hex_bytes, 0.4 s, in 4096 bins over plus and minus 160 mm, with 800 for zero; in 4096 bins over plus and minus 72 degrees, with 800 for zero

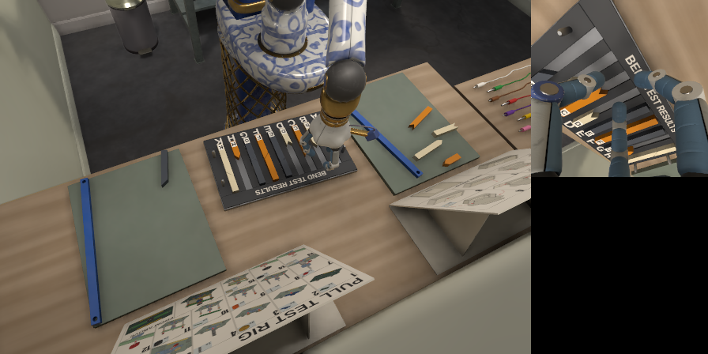R 162 671 454, 3 100 4, -70 5 -71, 37, tips 0 -27 147, 23 13 147, -23 13 147. Base. Camera 751, 2 87 50, 100 -3 0

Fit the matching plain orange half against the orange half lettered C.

BC53FD8347F37E658BBD7800800800800800800800800800800800800
